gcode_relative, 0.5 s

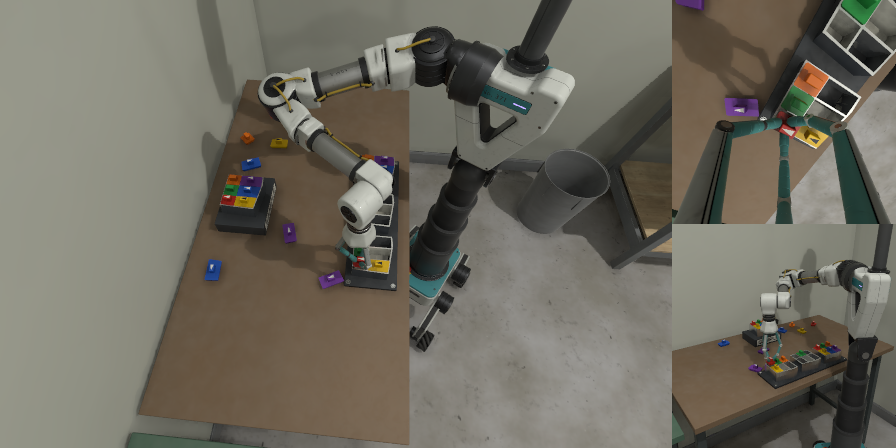R 404 -137 953, -3 5 -100, -50 86 5, 10, tips 0 -10 198, 10 6 199, -11 7 199. Base. Camera 817 73 1946, -41 -29 -86, -58 81 0

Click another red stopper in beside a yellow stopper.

G91 G1 X-0.5 Y0.0 Z-9.6 A-0.7 B0.2 C1.0 S0.3
